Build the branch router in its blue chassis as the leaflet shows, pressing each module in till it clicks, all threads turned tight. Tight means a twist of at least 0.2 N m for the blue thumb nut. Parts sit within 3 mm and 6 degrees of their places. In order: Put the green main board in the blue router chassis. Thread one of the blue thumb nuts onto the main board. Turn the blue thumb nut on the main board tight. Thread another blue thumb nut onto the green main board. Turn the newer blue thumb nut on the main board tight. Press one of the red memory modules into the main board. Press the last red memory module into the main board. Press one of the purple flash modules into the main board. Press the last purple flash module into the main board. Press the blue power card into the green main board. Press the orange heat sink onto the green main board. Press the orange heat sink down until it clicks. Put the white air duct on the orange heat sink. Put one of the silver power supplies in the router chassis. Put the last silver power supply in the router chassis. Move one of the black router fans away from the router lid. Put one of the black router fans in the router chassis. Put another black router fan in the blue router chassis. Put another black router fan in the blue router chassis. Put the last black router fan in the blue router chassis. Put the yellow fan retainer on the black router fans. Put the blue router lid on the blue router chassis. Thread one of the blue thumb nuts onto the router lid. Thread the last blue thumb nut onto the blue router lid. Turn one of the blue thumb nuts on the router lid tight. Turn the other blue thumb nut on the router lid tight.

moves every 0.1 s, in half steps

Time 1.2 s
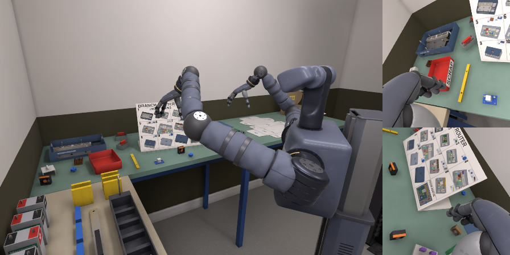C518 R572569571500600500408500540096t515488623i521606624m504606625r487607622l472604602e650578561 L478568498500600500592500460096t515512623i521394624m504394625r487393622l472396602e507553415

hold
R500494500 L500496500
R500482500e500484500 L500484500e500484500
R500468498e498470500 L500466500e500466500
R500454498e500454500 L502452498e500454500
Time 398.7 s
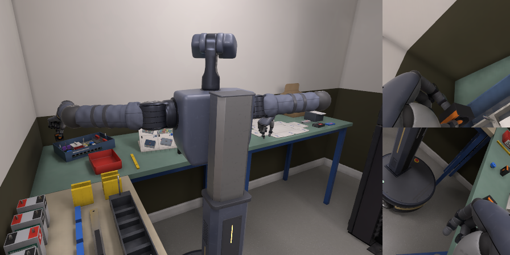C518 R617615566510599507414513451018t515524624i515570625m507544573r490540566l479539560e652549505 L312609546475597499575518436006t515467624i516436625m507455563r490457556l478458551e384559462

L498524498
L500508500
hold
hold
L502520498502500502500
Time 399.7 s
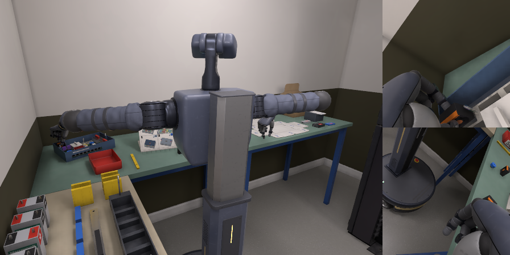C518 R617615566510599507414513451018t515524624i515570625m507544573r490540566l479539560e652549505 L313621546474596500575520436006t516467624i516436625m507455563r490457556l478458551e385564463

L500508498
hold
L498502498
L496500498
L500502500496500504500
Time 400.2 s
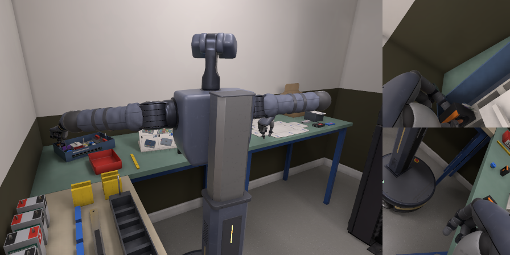C518 R617615566510599507414513451018t515524624i515570625m507544573r490540566l479539560e652549505 L312622545473596499575520436006t516467624i516436625m507455563r490457556l478458551e385564463

L504502504491500509500
L506500504491500507500
L504500500
L504500498
L502500498498500500500
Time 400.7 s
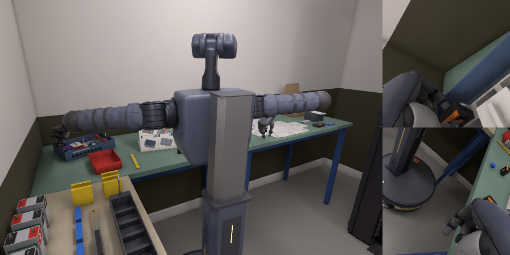C518 R617615566510599507414513451018t515524624i515570625m507544573r490540566l479539560e652549505 L313622546470595495574520436006t516467625i516436625m507455563r490457556l478458551e385564464

L498502500494500496500
L496502506491500489500
L495502508487498487500
L495502508487500487500
L496504506493500491500
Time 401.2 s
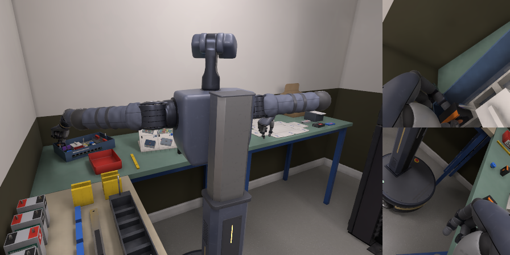C518 R617615566510599507414513451018t515524624i515570625m507544573r490540566l479539560e652549505 L312623547479597486575507434006t516467625i516436625m507455563r490457556l478458551e387564472

L498506502
L500512498
L500516500
L500512502
hold
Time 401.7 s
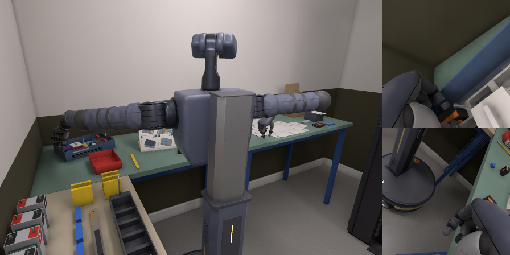C518 R617615566510599507414513451018t515524624i515570625m507544573r490540566l479539560e652549505 L312626547479597485575506435006t516467624i516436625m507455563r490457556l478458551e388566475

hold
Lt500493498i500507498
Lt500498499i500502499
Lt500501500i500499500
Lt501502500i501498500
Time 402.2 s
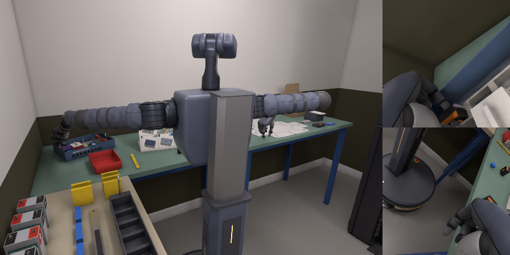C518 R617615566510599507414513451018t515524624i515570625m507544573r490540566l479539560e652549505 L312626547479597485575506435008t515468624i515435625m507455563r490457556l478458551e388566475

L500500498t501502500i501498500
hold
L500496500t500501500i500499500
L500474500e496480494
L500444500
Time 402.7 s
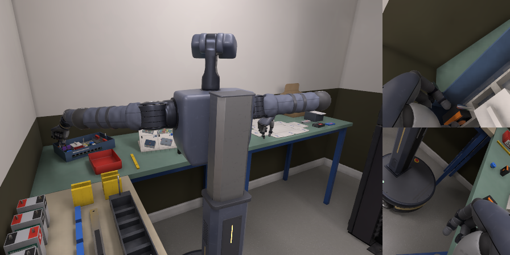C518 R617615566511599507414513451018t515524624i515570625m507544573r490540566l479539560e652549505 L312622547479597486575506435010t516470624i516433625m507455563r490457556l478458551e388564474

L500408500t499503500i499501500m500501504r500501502l500500502
L500384500m500500506r500502506l501502505
L500372498m500500506r500501504l500501503
L510374499m500500502r500501503l501502505
L546400499500502498500m499500502r500502504l500501504
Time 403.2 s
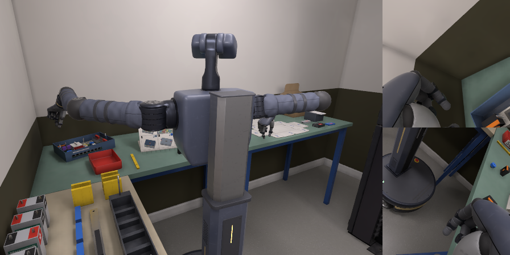C518 R617615566510599507414513451018t515524624i515570625m507544573r490540566l479539560e652549505 L314591547479597486575507434012t515472624i515434625m507456569r490459561l478460556e386553471

L586430500502506496500m499500502l501502503e488472443
L612464497504508496500l500500502e486486433
L625488496504506496500m500500502r500500502e490500439
L631500497504506494500m500500502l500500501e495500450
Re500504500 L630502499504508494500m500500502r500499501
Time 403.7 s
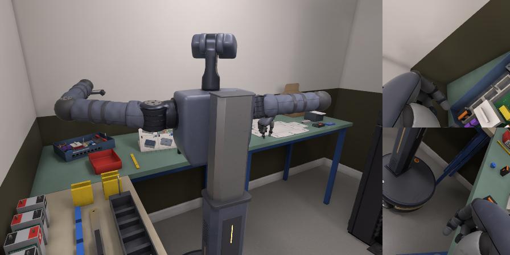C518 R617615566510599507414513451018t515524624i515570625m507544573r490540566l479539560e652549505 L345584546481598491571508430012t515472624i515434625m506456572r490461565l478461559e383550455

L630504499502508494500m500500502r500499501
L632502499502508494500m500500502
L632504499504508494500
L630502499504508494500
L630504499504508494500m500500501
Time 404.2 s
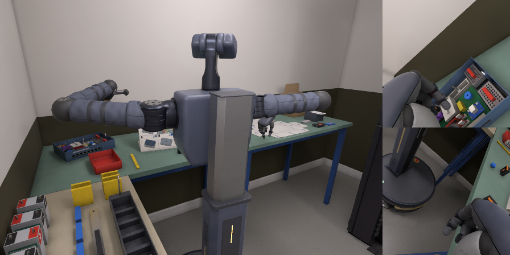C518 R617615566510599507414513451018t515524624i515570625m507544573r490540566l479539560e652549505 L380584546483599496566509425012t515472624i515434625m506456574r490460566l478461560e383549451

L632504499504508494500
L632504501502508494500
L632502501502508494500
L632502501504508494500
L630502499504508494500e514484567
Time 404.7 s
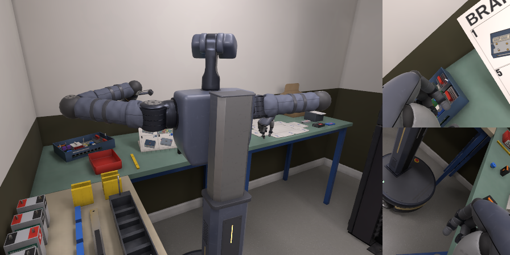C518 R617615566511599507414513451018t515524624i515570625m507544573r490540566l479539560e652549505 L415584547487599502561510421012t515472624i515434625m506457574r490460566l478461560e384549462

L631502497504506496500
L629500496504506496500
L628500498502508496500
L630500501502508496500e549474605
L630502499504508496500e566438600
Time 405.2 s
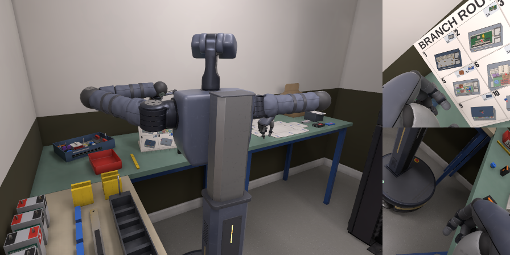C518 R617615566511599507414513451018t515524624i515570625m507544573r490540566l479539560e652549505 L450584547490599507556511418012t515472624i515434625m506457574r490460566l478461560e393544487

L629500496506508496500e580408589
L627504496504508496500e593408582
L618512498504508496500e603430577
L596536498e592464568
L568558498502504498500e572502559
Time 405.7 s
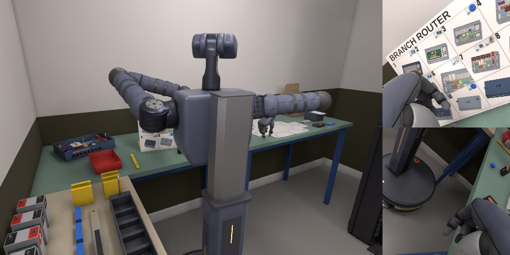C518 R618615566510599507414512451018t515524624i515570625m507544573r490540566l479539560e652549505 L480590546492599511551514415012t515472624i515434625m506457574r490460566l478461560e417525510

L536576500e541534545
L510586501e520550531
L498588498e510554525
L498584498e509552521
L500568500
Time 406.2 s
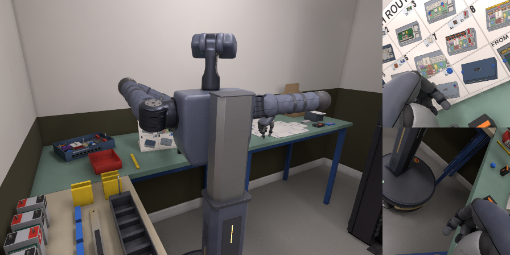C518 R617615566511599507414513451018t515524624i515570625m507544573r490540566l479539560e652549505 L483612546493599511550514415012t515472624i515434625m506457574r490460566l478461560e424537519

L500548500e501544510
L500524500e494534504
Le494516500
hold
hold
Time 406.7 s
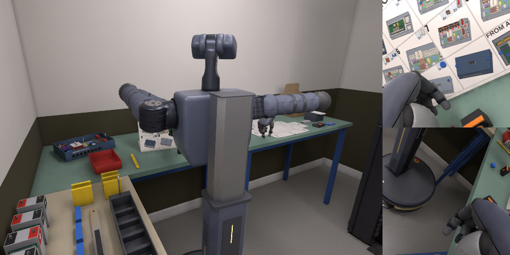C518 R617615566510599507414512451018t515524624i515570625m507544573r490540566l479539560e652549504 L483617547493599512550514415012t515472624i515434625m506457574r490460566l478461560e424544520

L502522498t500503500i500497500
L502544498502498500500
L502548500t500503500e509530511
L500538500e506522506
L500522500e504510504
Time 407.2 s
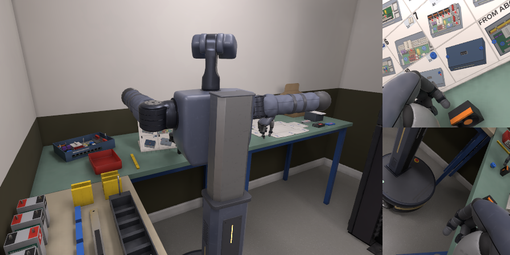C518 R617615566510599507414512451018t515524624i515570625m507544573r490540566l479539560e652549504 L483627546493599512551514415017t515476624i515431625m506456574r490460566l478461560e426550522

hold
hold
hold
Lt500495500i500502500
Lt500494500i500503500
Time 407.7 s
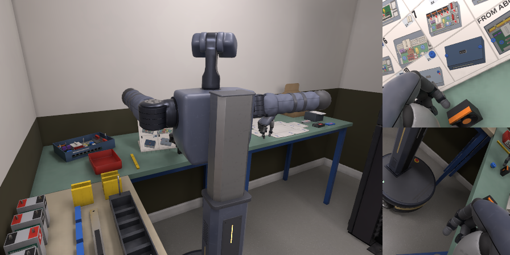C518 R617615566510599507414512451018t515524624i515570625m507544573r490540566l479539560e652548505 L483627547493599512551514415014t515474625i515432625m506456574r490460566l478461560e427550522

Lt500494500
Lt500495500i500503500
Lt500496500i500503500
Lt500496500i500503500
Lt500500499i500501500
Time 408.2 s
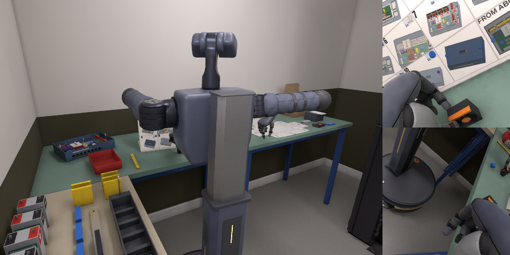C518 R617615566510599507414512451018t515524624i515570625m507544573r490540566l479539560e652548505 L483627547493599512551514415007t515468625i515435625m506456574r490460566l478461560e426550522

Lt500496498i500503499m500500499r500500499
Lt501492497i501507498m500500497r500500497l501500498
Lt501490498i501509498
L500498498m500500497r500500497l501499497
L500480498i501508498m500500497r500500497
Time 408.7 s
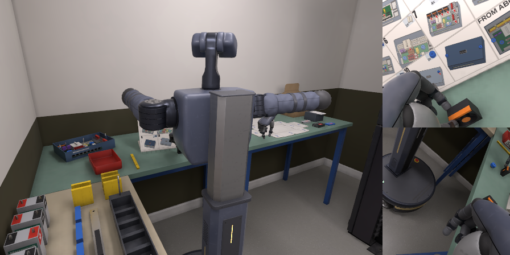C518 R617615566510599507414512451018t515524624i515570625m507544573r490540566l479539560e652548505 L483626546493599512551514415005t515467624i516436625m506456571r490460563l479461557e426550522

L500458500m500500497r500500497l501500497
L500432500m500500497r500500497l500500498
L500412500e485442485
L498412500m500500497r500499497l500500498e487438481
L500424500e489450483
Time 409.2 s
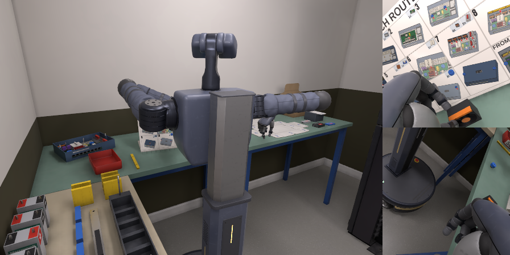C518 R617615566510599507414512451018t515524624i515570625m507544573r490540566l479539560e652549505 L483607546493599513551515415005t515467624i516436625m506456567r490459559l479460554e424539519

L500444500m500500497r500499498l500499498e491468487
L500462500e495478492
L500482500m500499498r499499498l500499498e496484494
L500494500e498496498
Le498500500
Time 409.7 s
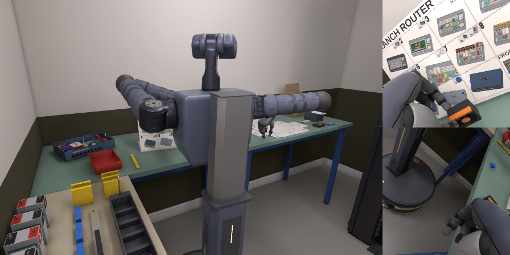C518 R617615566510599507414512451018t515524624i515570625m507544573r490540566l479539560e652549505 L483599546493599512551514415006t515467624i516436625m506455564r490458556l478459551e422533517

Lm500500499r500498499l500499499
hold
hold
B500500497
B500500486
B500500471
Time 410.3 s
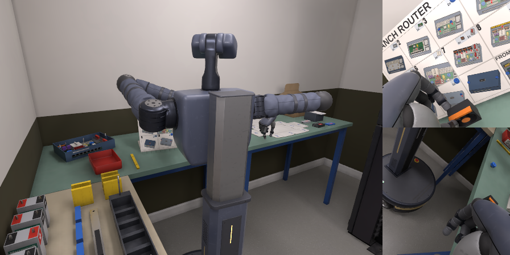C518 R620615563511599507413513453018t515524624i515570625m507544573r490540566l479539560e653549503 L485600548493599513549514414006t515467624i516436625m507455563r490457555l478458551e423533518

R504500498 B500500455
L504500500 B500500443
B500500434
R500500498 B500500429
L500498498 B500500427
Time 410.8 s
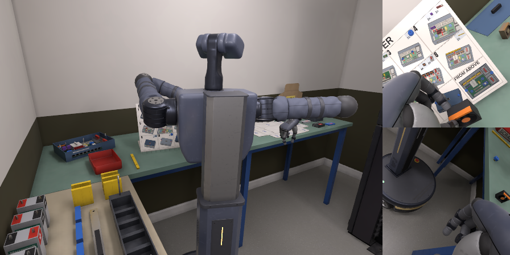C518 R643615538512599504404512474018t515524624i515570625m507544573r490540566l479539560e660549474 L508600554496599514528514405006t515467624i516436625m507455563r490457555l478458551e440533538

L500498498 B500500429
R500500498 B500500434
L500500500 B500500441
B500500452
R498498502 B500500466
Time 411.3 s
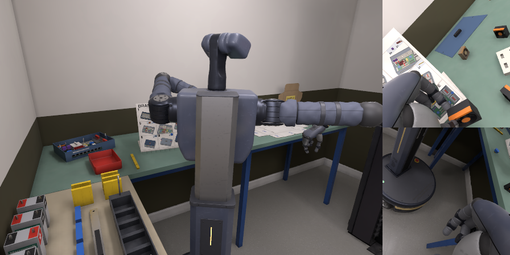C518 R659615510512599501401512496018t515524624i515570625m507544573r490540566l479539560e661549442 L531600555499599515507515401006t515467624i516436625m507455563r490457555l478458551e462533556

L496500502 B500500481
hold
R498500504 L496500502498500498500
hold
L498500498500500500500
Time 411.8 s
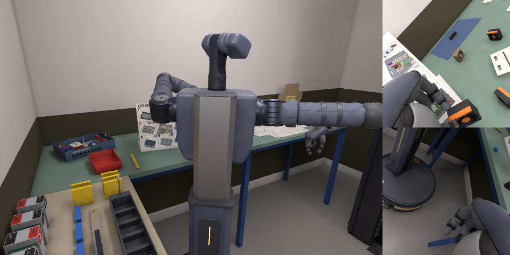C518 R660615508512599501401513498018t515524624i515570625m507544573r490540566l479539560e661549438 L533600555500599514505514401006t515467624i516436625m507455563r490457555l478458551e464533558

L500500498
hold
hold
R498498500
hold
hold
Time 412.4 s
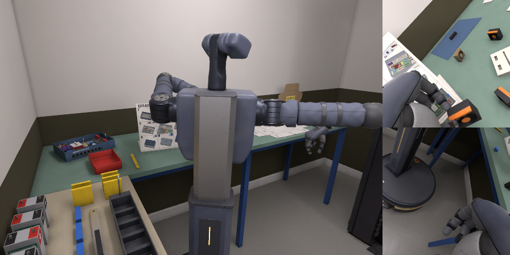C518 R660615508512599501401512498018t515524624i515570625m507544573r490540566l479539560e661549438 L532600555500599514505514401006t515467624i516436625m507455563r490457555l478458551e465533558

L500470500e497458488
L500438500e489430477
L500402498e480426471
L498380498e470434468
L498368500e467416454
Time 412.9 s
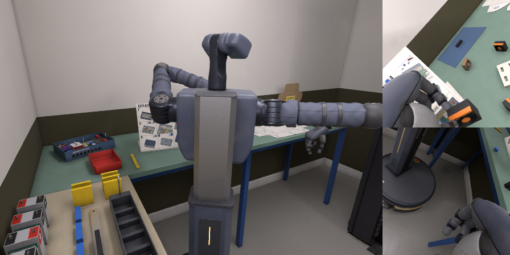C518 R660615508512599501401512498018t515524624i515570625m507544573r490540566l479539560e661549438 L533581555500599514505514401006t515467624i516436625m507455563r490457555l478458551e461519552

L494370504e465416446
L473382514498496500500e447444452
L444404528498492498500
L413444546498486498500
L388478559496484498500
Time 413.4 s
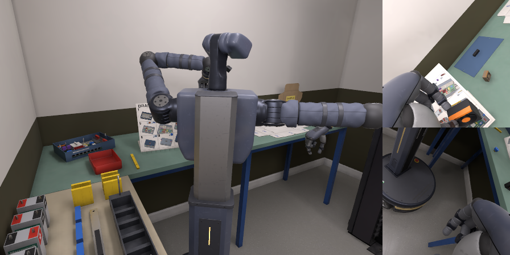C518 R660615508512599501401512498018t515524624i515570625m507544573r490540566l479539560e661549438 L522553560500599513511513401006t515467624i516436625m507455563r490457555l478458551e444507541

L378496560496482498500
L376500556496482498500e394544461
L372500550496482500500e399546451
L369498548498482500500e405550446
L365500543498484500500e414554442
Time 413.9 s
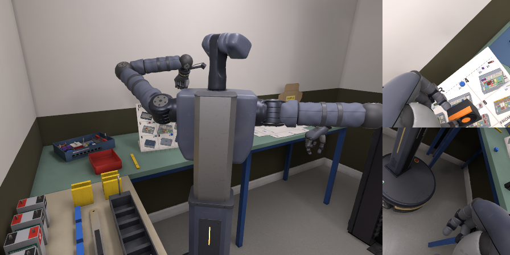C518 R660615508512599501401512498018t515524624i515570625m507544573r490540566l479539560e661549438 L488553575500600509527509404006t515467624i516436625m507455563r490457555l478458551e416520529

L363500539498484500500e422554439
L362502533498484500500e432556437
L362500529498484500500e442554438
L360498523496484500500e452548439
L360498519496484500500
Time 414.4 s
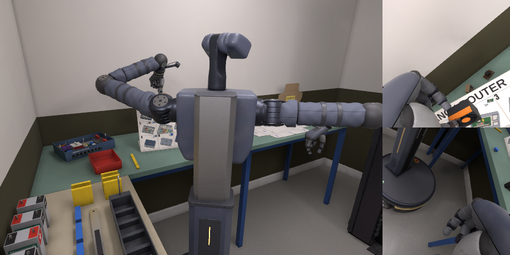C518 R660615508512599501401512498018t515524624i515570625m507544573r490540566l479539560e661549438 L450553583500600506540505409006t515467624i516436625m507455563r490457555l478458551e398535512

R500500500 L359500513498486500500
L357500509498486500500
L358498503498486500500
L360498497498486502500
L360500491498486502500
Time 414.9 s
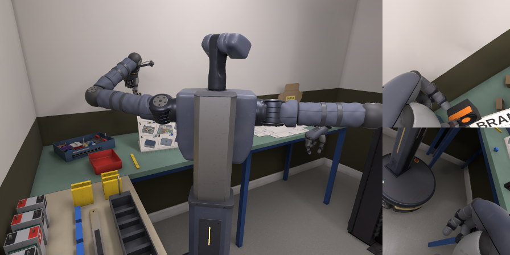C518 R660615508512599501401512498018t515524624i515570625m507544573r490540566l479539560e661549438 L412553584501600503552503415006t515467624i516436625m507455563r490457555l478458551e392546499

L361500487498486500500
L359498481498486500500
L361498475498486502500
L364500471498486502500
L364500465498486502500
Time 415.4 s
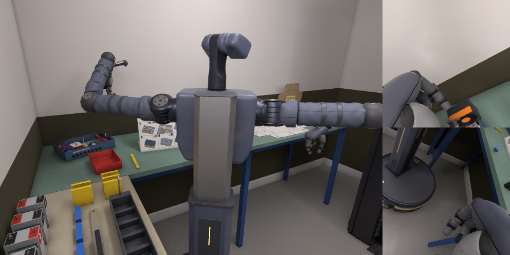C518 R660615508512599501401512498018t515524624i515570625m507544573r490540566l479539560e661549438 L374553578501600501562500422006t515467624i516436625m507455563r490457555l478458551e390551493

L364498459498486502500
L367498455498486502500
L369498451498486502500
L371498447498486502500
L377504446498486502500
